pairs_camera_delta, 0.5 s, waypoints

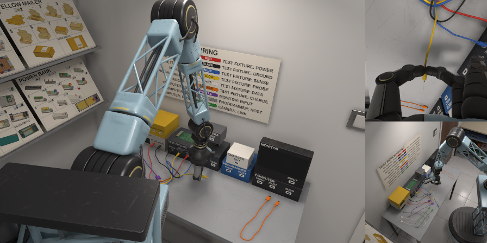R 79 250 1314, 2 83 56, 25 -55 80, 0, tips 0 -14 158, 30 111 168, 0 7 160, -30 123 159. Base. Camera 975, 2 -86 -52

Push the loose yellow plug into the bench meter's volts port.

position x=-65 y=-73 z=+4 rotation rx=+0.7 ry=-29.6 rz=-20.5 thumb thumb_x=+0 thumb_y=+3 thumb_z=-1 index index_x=+0 index_y=+5 index_z=-4 middle middle_x=+0 middle_y=-5 middle_z=-3 ring ring_x=+0 ring_y=+4 ring_z=-4
